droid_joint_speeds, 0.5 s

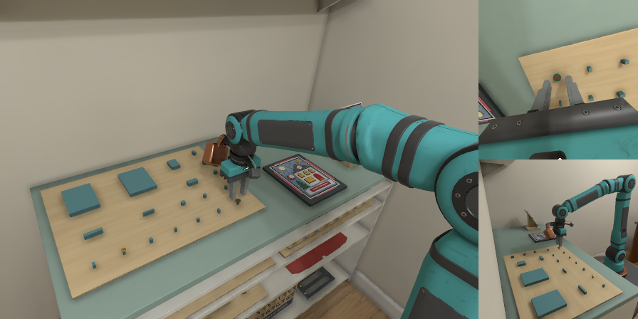R joints 26 1 112 0 66 -4, 579 -256 833, 0 0 -100, 37 93 0, 29. Camera 247 365 1417, 40 -73 -55, -85 -52 8

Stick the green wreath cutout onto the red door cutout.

[0.01, 0.01, 0.03, 0.00, -0.04, 0.01, 0.74]
